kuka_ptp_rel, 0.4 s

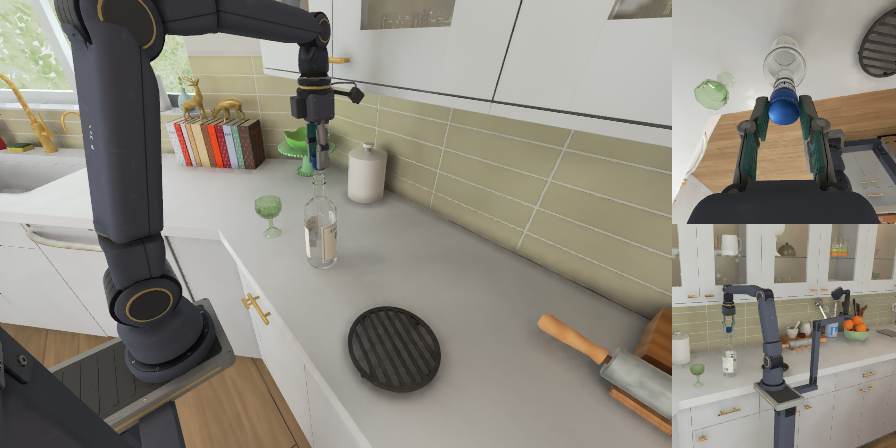R joints -4 10 12 86 -2 84 -156, 482 94 299, 1 0 -100, -14 -99 0, 33. Camera 164 -389 512, 50 66 -56, 80 -61 0

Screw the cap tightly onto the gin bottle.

PTP_REL {A1 0.80, A2 -6.78, A3 -0.20, A4 8.88, A5 1.40, A6 -9.46, A7 -0.97}
GRIP(0.3)
